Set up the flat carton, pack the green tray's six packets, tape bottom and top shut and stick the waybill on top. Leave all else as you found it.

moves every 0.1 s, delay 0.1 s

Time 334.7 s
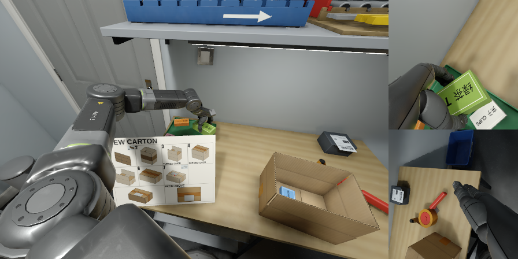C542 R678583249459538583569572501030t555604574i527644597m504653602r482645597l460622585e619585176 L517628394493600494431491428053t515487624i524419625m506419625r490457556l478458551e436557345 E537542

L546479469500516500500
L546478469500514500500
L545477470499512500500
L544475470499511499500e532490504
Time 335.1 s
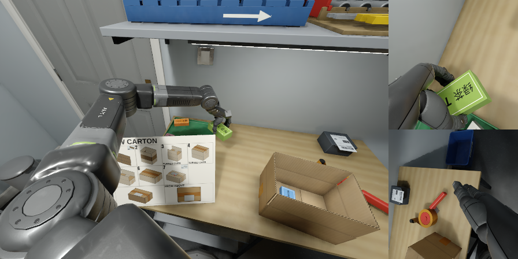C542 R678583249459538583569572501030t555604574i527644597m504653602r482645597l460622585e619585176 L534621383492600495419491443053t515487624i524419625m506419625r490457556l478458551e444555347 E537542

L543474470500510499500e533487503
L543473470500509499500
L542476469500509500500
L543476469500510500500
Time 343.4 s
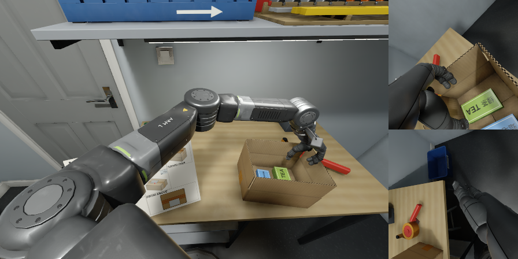C542 R677582249459538583569572501030t555604574i527644597m504653602r482645597l460622585e618584176 L599610334492600502401491513066t515494624i524413625m506413626r490459566l479460559e501554335 E537542

L456482512500506500500
L443495516500508500500
L439500517500508500500
L438501517499508501500e446503518
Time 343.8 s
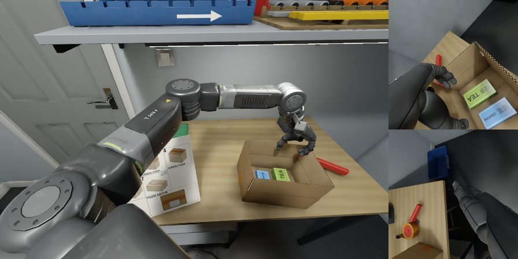C542 R677584249459538583569572501030t555604574i527644597m504653602r482645597l460622585e618585176 L586604338492600502402492520066t515494624i524413625m506413626r490459566l479460559e488554342 E537542

L438502516499508501500e444503513
L439502516499509501500e447504509
L438500516500509500500e444504505
L437504517500509500500e447504502
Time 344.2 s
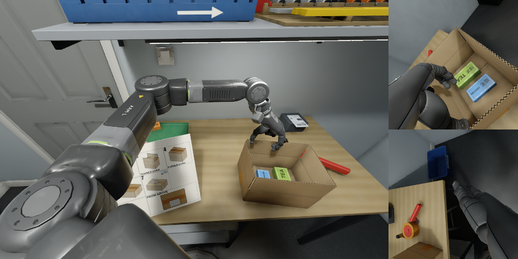C542 R678582248459538583569572501030t555604574i527644597m504653602r482645597l460622585e619584176 L559603345492600503406492532066t515494624i524413625m506413626r490459566l479460559e460554348 E537542

L439502517500508500500
L439506518499508501500
L440508518499509501500
L443514519499511501500
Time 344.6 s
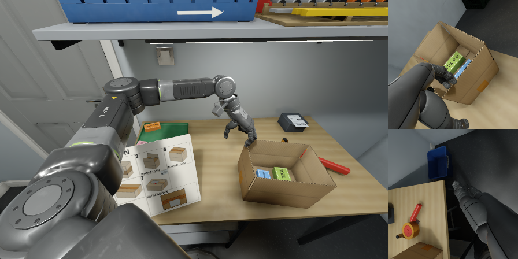C542 R678582248459538583569572501030t555604574i527644597m504653602r482645597l460622585e619584176 L536605352493600504410492542066t515494624i524413625m506413626r490459566l479460559e441556346 E537542

L444520520500512500500
L444522521500514500500e469507490
L444521520500516500500e472503490
L443520519500518501500i500499500
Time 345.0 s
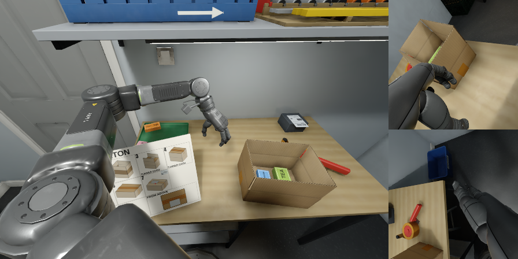C542 R678582248459538583569572501030t555604574i527644597m504653602r482645597l460622585e619584176 L514613360494600505418492557066t515494624i524413625m506413626r490459566l479460559e428559342 E537542

L442520518500519501500
L441518518500520501500
L441518518500520500500
L443518518500520500500m500499500
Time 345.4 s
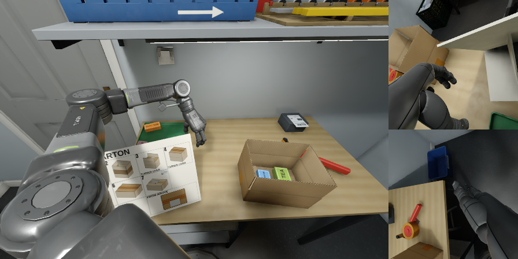C542 R678581248459538583569572501030t555604574i527644597m504653602r482645597l460622585e619584176 L494620366494600506433491574067t515494624i524412625m506413626r490459566l479460559e422561340 E537542

L443519518500520500500
L443518518500520501500e494501496
L442518518500520501500e497499499
L443518518501520501500t500501500i500499500
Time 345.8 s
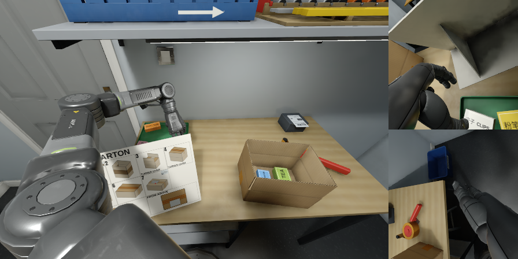C542 R678582248459538583569572501030t555604574i527644597m504653602r482645597l460622585e619584176 L469628374497600507458492591067t515494624i524412625m506412626r490459566l479460559e417562337 E537542

L443519518501520500500
L455514514500516500500
L475507507
hold
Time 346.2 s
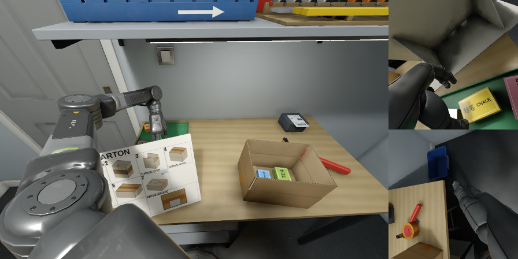C542 R678581248459538583569572501030t555604574i527644597m504653602r482645597l460622585e619584176 L451634380499600508479492598068t515495624i524411625m506412626r490459566l479460559e417563337 E537542

hold
L501499500501500501500
hold
hold
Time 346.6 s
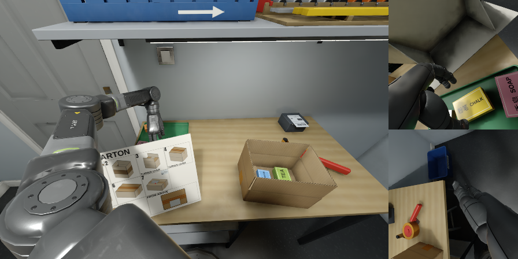C542 R678581248459538583569572501030t555604574i527644597m504653602r482645597l460622585e619584176 L449635381499600508482492598068t515495624i524411625m506412626r490459566l479460559e417563337 E537542

hold
hold
L501500500
hold
L501500500
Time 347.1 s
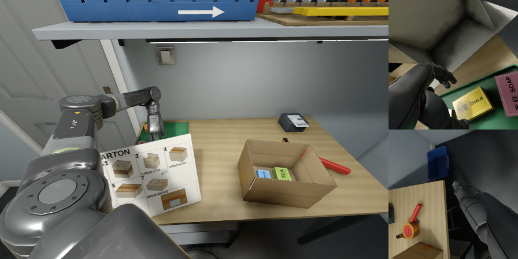C542 R678581248459538583569572501030t555604574i527644597m504653602r482645597l460622585e619584176 L449635381498600509482491598068t515495624i524411625m506412626r490459566l479460559e417563337 E537542

hold
hold
hold
L499516501500501500500
L499532503
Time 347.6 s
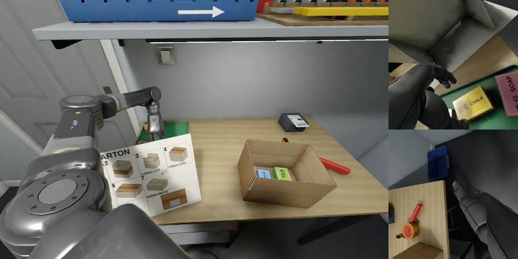C542 R678581248459538583569572501030t555604574i527644597m504653602r482645597l460622585e619584176 L449637381499600509482491598068t515495624i524411625m506412626r490459566l479460559e418564337 E537542

L499540503500502500500
L500538503
L499533502
L499526500
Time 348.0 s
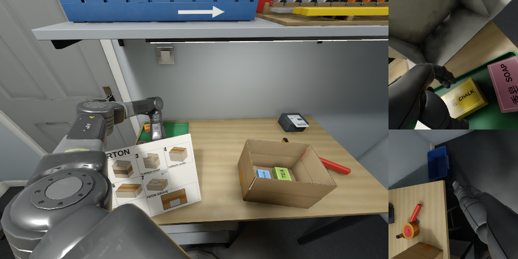C542 R678581248459538583569572501030t555604574i527644597m504653602r482645597l460622585e619584176 L449652382499600508484492598068t515495624i524411625m506412626r490459566l479460559e425571339 E537542

L499515500
hold
hold
Lt500496500i500503500m500503500
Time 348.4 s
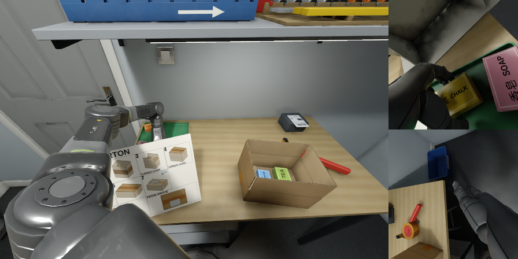C542 R678581248459538583569572501030t555604574i527644597m504653602r482645597l460622585e619584176 L449656382499600509484491598068t515495624i524411625m506412626r490459566l479460559e426573339 E537542

Lt500494500i500505500m500505500
hold
Lt500495500i500505500m501500500
Lt500495500i500505500
Li500505500
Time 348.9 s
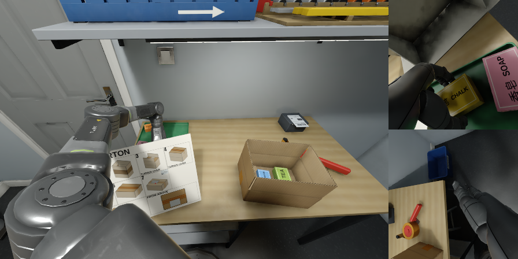C542 R678581248459538583569572501030t555604574i527644597m504653602r482645597l460622585e619584176 L449656382499600509484491598057t515488624i524417625m506415626r490459566l479460559e426573339 E537542

Lt500496500i500501500
Lt501495500i500503500m499504499
Lt501488499i499506500m499507499r500500497l500500498
Lt501483498i499509499m499509498
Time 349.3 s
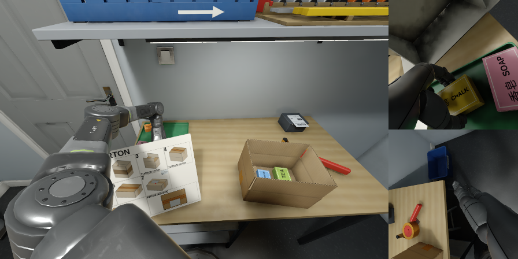C542 R678581248459538583569572501030t555604574i527644597m504653602r482645597l460622585e619584176 L449656382499600509484491598053t515486624i524418626m506417625r490459565l479460559e426573339 E537542

Lr500500497l501500497
Lt501483498i499511499m500508499r500500497
Lr500500497l501499498
Lt501483497r500500497l500500498
Lr500500497l500500498
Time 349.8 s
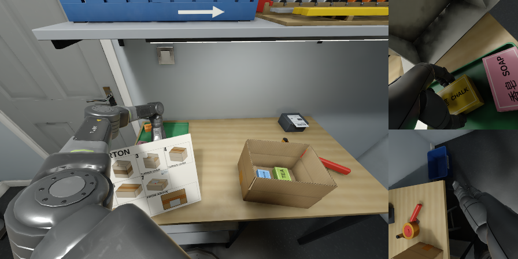C542 R678581248459538583569572501030t555604574i527644597m504653602r482645597l460622585e619584176 L449656382499600509484491598051t515485624i524419626m506419625r490459561l479460555e426573339 E537542

hold
L500490499r500499497l500499498
L500472499e489483499
L506459498500499500500
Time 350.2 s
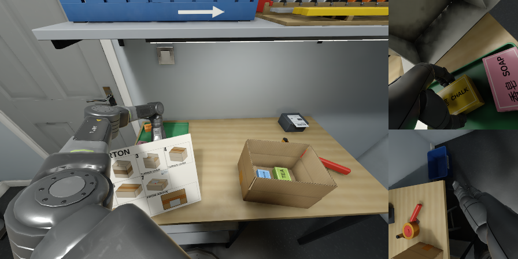C542 R678581248459538583569572501030t555604574i527644597m504653602r482645597l460622585e619584176 L449654382499600509484491598051t515485624i524419626m506419625r490459558l479460553e424571339 E537542

L515457497500496500500r499499498l500499498
L529465494500493500500
L543472493500490500500
L554478492500488500500
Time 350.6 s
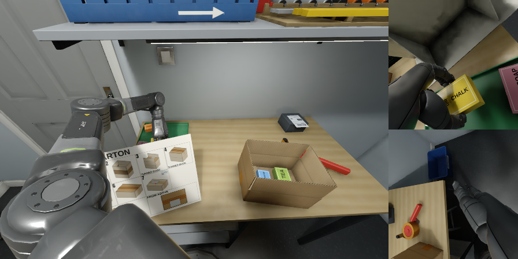C542 R678582248459538583569572501030t555604574i527644597m504653602r482645597l460622585e619584176 L457639381498600509477491597051t515485624i524419626m506418625r490458556l478458551e422565339 E537542

L558480492500487500500
L558481491499486499500e517496508
L558481490499486499500e518494508
L556480491500487499500
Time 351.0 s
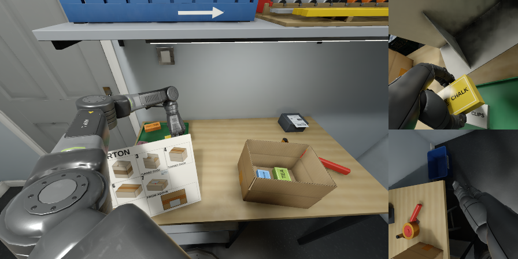C542 R678582248459538583569572501030t555604574i527644597m504653602r482645597l460622585e619584176 L479632378496600508460491591051t515485624i524419626m506418625r490458556l478458551e428564342 E537542

L556479491500487500500
L556477491500487500500
L555476491500487499500
L553474491500488499500
